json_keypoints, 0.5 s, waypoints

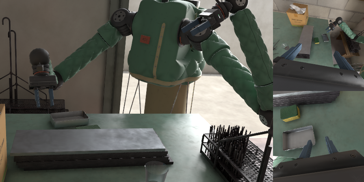R 775 -144 826, 30 50 -81, 86 -52 0, 45. L 515 346 1193, 55 -60 -58, -77 -64 -6, 110. Camera 1650 795 1331, -82 -47 -31, -52 85 10
{"right": {"points": [739.2, -203.1, 924.0, 747.7, -126.8, 826.3, 803.3, -160.3, 826.5]}, "left": {"points": [449.7, 418.5, 1262.9, 465.2, 304.9, 1188.9, 565.3, 387.5, 1197.3]}}

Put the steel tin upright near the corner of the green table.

{"right": {"points": [737.4, -168.2, 892.6, 745.1, -91.5, 795.0, 801.0, -124.5, 795.1]}, "left": {"points": [450.0, 417.8, 1263.1, 465.6, 304.2, 1189.0, 565.6, 386.8, 1197.6]}}
